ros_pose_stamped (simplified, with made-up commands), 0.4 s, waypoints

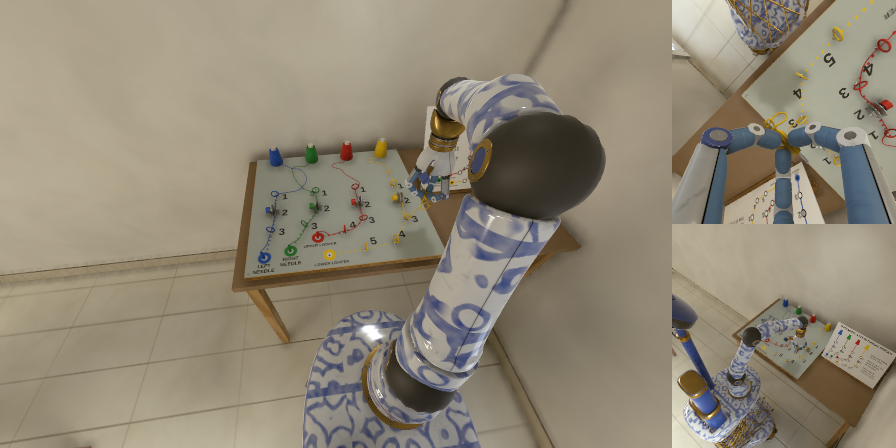R 458 -156 956, -8 -3 -100, 94 34 -8, 10, tips 0 -12 131, 12 6 133, -12 6 132. Base. Head -6 51. Camera 16 142 1426, 62 -7 -78, -11 -99 0
pose: {position: {x: 0.4583, y: -0.1560, z: 0.9563}, orientation: {x: -0.575, y: -0.817, z: 0.034, w: 0.024}}
gripper: {position: 0.0098}
thumb: {thumb_x: 0.0000, thumb_y: -0.0118, thumb_z: 0.1313}
index: {index_x: 0.0122, index_y: 0.0065, index_z: 0.1326}
middle: {middle_x: -0.0117, middle_y: 0.0058, middle_z: 0.1318}
base: {forward: 0.0000, left: 0.0000, turn_left: 0.000}
head: {pan: -0.113, tilt: 0.897}

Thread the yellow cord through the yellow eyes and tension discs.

pose: {position: {x: 0.4472, y: -0.1644, z: 0.9269}, orientation: {x: -0.570, y: -0.818, z: 0.066, w: 0.048}}
gripper: {position: 0.0072}
thumb: {thumb_x: 0.0000, thumb_y: -0.0117, thumb_z: 0.1313}
index: {index_x: 0.0099, index_y: 0.0057, index_z: 0.1313}
middle: {middle_x: -0.0098, middle_y: 0.0062, middle_z: 0.1311}
base: {forward: -0.0001, left: 0.0001, turn_left: 0.000}
head: {pan: -0.111, tilt: 0.897}
